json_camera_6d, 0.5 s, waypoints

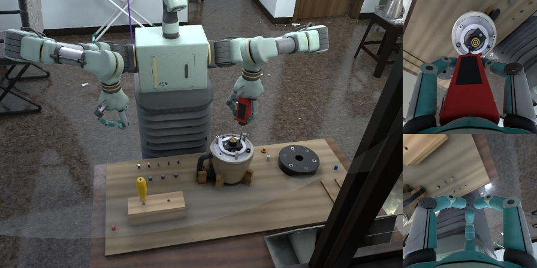R -286 -29 1207, -3 76 65, -66 -50 56, 16, tips 0 -16 132, 14 8 132, -14 8 133. L 148 -69 1212, -5 76 65, -99 -10 4, 36, tips 0 28 145, 26 -16 146, -16 -12 145. Base. Camera 1046, 3 -76 -65
{"right": {"position": [-0.286, -0.029, 1.207], "rotation": [-0.749, 0.416, -0.517, -0.662, -0.500, 0.557], "gripper": 0.016, "thumb": [0.000, -0.016, 0.132], "index": [0.014, 0.008, 0.132], "middle": [-0.014, 0.008, 0.133]}, "left": {"position": [0.148, -0.069, 1.212], "rotation": [-0.096, 0.643, -0.760, -0.994, -0.102, 0.040], "gripper": 0.036, "thumb": [0.000, 0.028, 0.145], "index": [0.026, -0.016, 0.146], "middle": [-0.016, -0.012, 0.145]}, "base": [0.000, 0.000, 0.000]}

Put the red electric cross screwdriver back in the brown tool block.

{"right": {"position": [-0.286, -0.029, 1.207], "rotation": [-0.749, 0.416, -0.516, -0.662, -0.500, 0.557], "gripper": 0.017, "thumb": [0.000, -0.016, 0.132], "index": [0.014, 0.008, 0.132], "middle": [-0.014, 0.008, 0.133]}, "left": {"position": [0.148, -0.070, 1.210], "rotation": [0.115, 0.644, -0.756, -0.992, 0.031, -0.124], "gripper": 0.022, "thumb": [0.001, 0.001, 0.132], "index": [-0.013, 0.017, 0.109], "middle": [0.012, -0.009, 0.130]}, "base": [0.000, 0.000, 0.000]}
